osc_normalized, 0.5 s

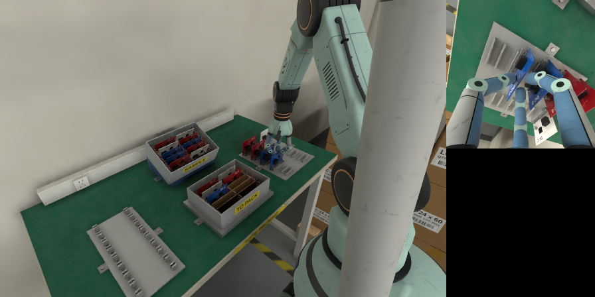R 355 -295 78, 0 -1 -100, 100 -3 0, 19, tips 0 -18 146, 15 8 146, -15 9 147. Base. Camera -73 442 627, 59 -59 -54, -71 -70 -1

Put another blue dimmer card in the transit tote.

[0.000, 0.002, -0.047, 0.000, 0.000, 0.000, 1.00, 0.000, 0.062, 0.001, -0.043, -0.025, 0.002, 0.061, -0.038, 0.005, 0.000, 0.000, 0.000]
